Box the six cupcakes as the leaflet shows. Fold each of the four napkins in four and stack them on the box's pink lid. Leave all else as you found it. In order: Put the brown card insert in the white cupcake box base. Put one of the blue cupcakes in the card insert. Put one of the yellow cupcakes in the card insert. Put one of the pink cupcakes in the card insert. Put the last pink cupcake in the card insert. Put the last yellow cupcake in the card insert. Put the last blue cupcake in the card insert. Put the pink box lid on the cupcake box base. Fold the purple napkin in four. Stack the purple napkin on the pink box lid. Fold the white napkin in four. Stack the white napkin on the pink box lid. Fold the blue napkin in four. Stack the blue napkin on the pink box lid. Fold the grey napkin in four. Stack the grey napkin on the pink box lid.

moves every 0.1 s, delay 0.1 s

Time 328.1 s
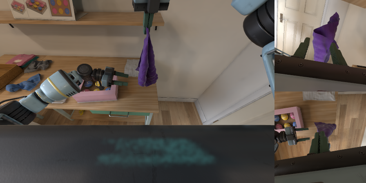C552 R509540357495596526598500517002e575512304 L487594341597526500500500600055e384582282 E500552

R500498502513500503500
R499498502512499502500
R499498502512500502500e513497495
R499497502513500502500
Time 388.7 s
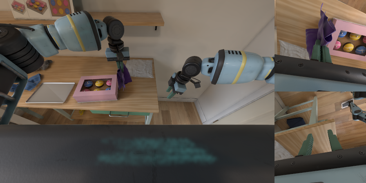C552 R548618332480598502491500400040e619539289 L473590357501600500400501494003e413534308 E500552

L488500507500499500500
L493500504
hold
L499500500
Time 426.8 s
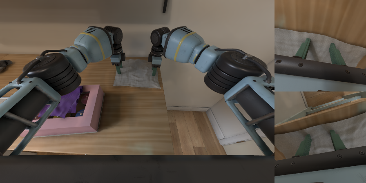C552 R527602366500600500491500400051e565545300 L471601371500600501508499600050e441546300 E500552

R500504501
L500504500
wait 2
R500504501500500500490 L500504500499500500490
R500504501500500500490 L500504500499500500490
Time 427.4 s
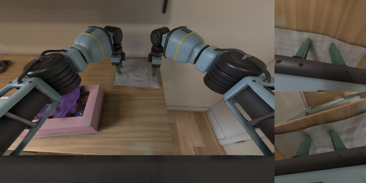C552 R527602366500600500492500400044e565545300 L471601371500600501508499600045e441546300 E500552

L500504499499500500490
R500504501500500500504 L500504499499500500504
hold
hold
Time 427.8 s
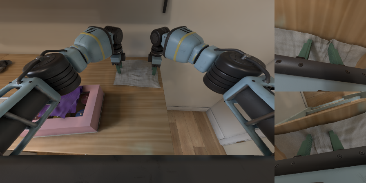C552 R527602366500600500492500400045e565545300 L471601371500600501508499600044e441546300 E500552

R500504500500500500491 L500504500499500500492
hold
hold
R500504501500500500503
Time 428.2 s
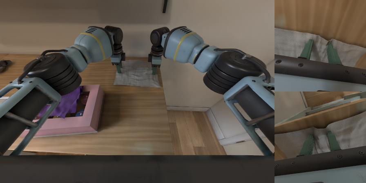C552 R526602366500600500492500400036e565545300 L471601371499600501508499600036e441546300 E500552

R500504501500500500496 L500504500499500500495
hold
hold
hold
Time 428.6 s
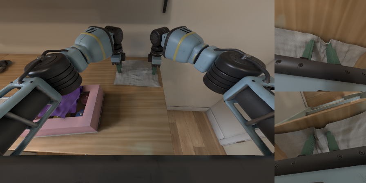C552 R526602366501600500492500400032e565545300 L471601371499600501508499600031e442546300 E500552

R500504501500500501494 L499504499499500499494
hold
R501504501500500500500
hold
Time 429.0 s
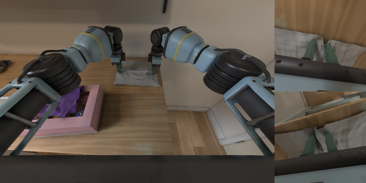C552 R526602366500600500492500400026e565545300 L471601371500600501508499600026e441546300 E500552

R501504500500500500494 L500505500499500500494
hold
R500504501
L499504500
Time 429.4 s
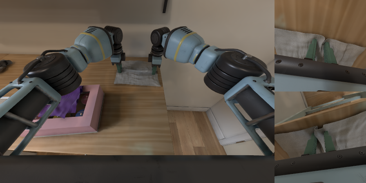C552 R526602366500600500492500400020e565545300 L471601371500600501508499600020e441546300 E500552

R500504501500500500495 L500504500499500500495
hold
L500504499
hold
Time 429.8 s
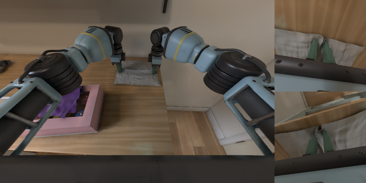C552 R526602366500600500492500400016e565545300 L471601371500600501508499600015e442546300 E500552

R501504500500500500494 L499504500499500500494
hold
hold
hold
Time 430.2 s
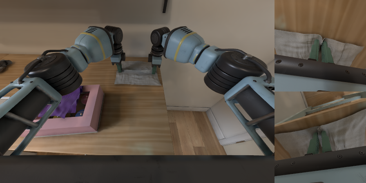C552 R526602366500600500492500400010e566545300 L471601371500600501508499600009e442546300 E500552

R500505501500500500497 L500504499499499500497
hold
R501504501500500500504 L499505500499500500504
hold
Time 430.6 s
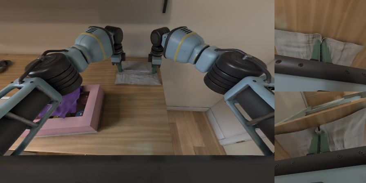C552 R526602366500600500492500400006e566545300 L471601371500600500508500600005e442546300 E500552

R500504501499500500495 L499504501500500500495
hold
R500505500
hold
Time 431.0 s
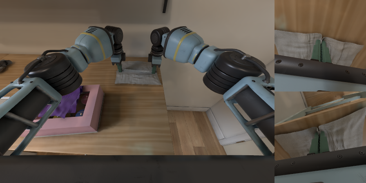C552 R526602366500600500492500400002e565545300 L471601371500600501508499600002e442546300 E500552

hold
hold
R501502500 L498502500
R501498500 L498498500
R501491500 L498491500
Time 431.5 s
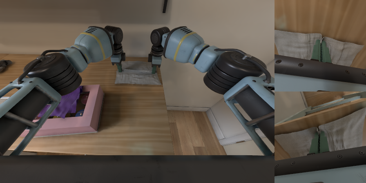C552 R526602366500600500492500400002e565545299 L471601371500600500508500600002e441546300 E500552

R501483500 L499483499
R501478499 L499478497
R500476499 L499477496500499500500
R500476498500499499500 L498476496499498500500
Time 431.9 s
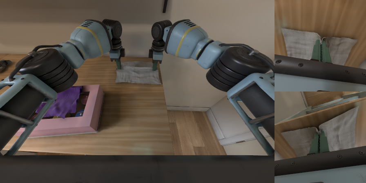C552 R526593366500600500492500400002e566541300 L471592370500600500508500600002e438542300 E500552

R500476498500498499500 L498476494499498500500
R501478498500497500500 L499479494500497500500
R500481498 L498482495
R501488498500499499500 L499488496499499500500
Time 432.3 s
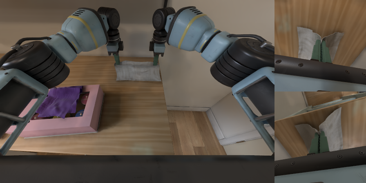C552 R526583365500600500495500400002e566536299 L470583367500600500504500600002e435538300 E500552

R501493499500499499500 L499493498499499500500
R501497500 L499497499
hold
L499500500
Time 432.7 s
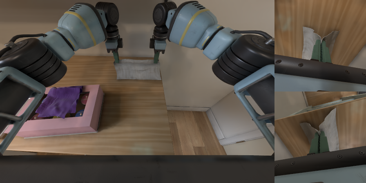C552 R526581365500600500496500400002e566535299 L470581367501600499503501600002e434537300 E500552

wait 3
B499500500
B490500500
B476500500
B461500500
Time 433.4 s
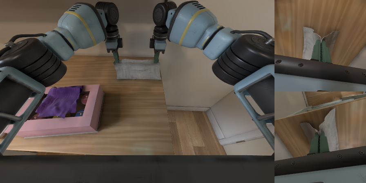C552 R526582364500600499496499400002e566535296 L470581366501600499503501600002e434537296 E500552

B451500500
B449500500
B456500500
B470500500
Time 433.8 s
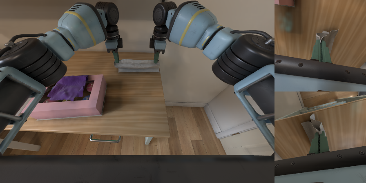C552 R526581365500600500496500400002e566535298 L470580367501600500503500600002e434537298 E500552

B487500500
hold
hold
hold
